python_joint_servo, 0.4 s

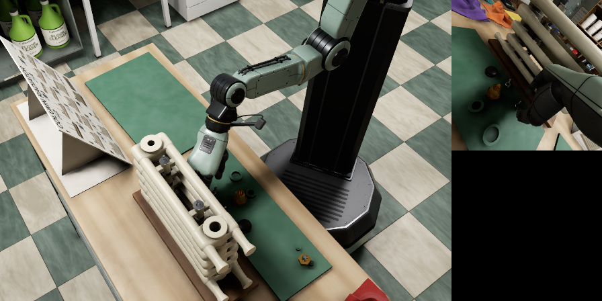R joints 31 9 94 16 -69 -25, 585 -225 62, 0 1 -100, 99 -12 0, 28, tips 19 24 148, 20 88 150, 8 52 90, -14 49 80. Torso joints 792. Base. Camera 1227 77 1126, -56 -23 -79, -38 93 0
arm.servo_j([0.544, 0.164, 1.634, 0.271, -1.211, -0.440])
arm.gripper.move(0.028)
arm.move_thumb(0.019, 0.024, 0.148)
arm.move_index(0.020, 0.088, 0.150)
arm.move_middle(0.008, 0.052, 0.090)
arm.move_ring(-0.014, 0.049, 0.080)
torso.move(0.792)
base.move(0.000, 0.000, 0.000)

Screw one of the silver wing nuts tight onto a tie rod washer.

arm.servo_j([0.544, 0.164, 1.584, 0.275, -1.162, -0.454])
arm.move_thumb(0.020, 0.024, 0.149)
arm.move_index(0.019, 0.088, 0.150)
arm.move_middle(0.008, 0.053, 0.090)
arm.move_ring(-0.014, 0.049, 0.081)
